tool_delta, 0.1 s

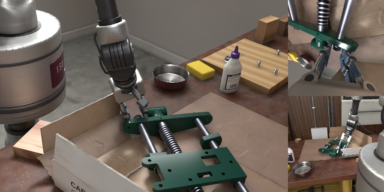R 1 639 906, 19 92 35, -92 29 -27, 36. Camera 718, 2 54 84, 100 -4 0

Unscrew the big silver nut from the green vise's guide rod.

R499500499500500500480
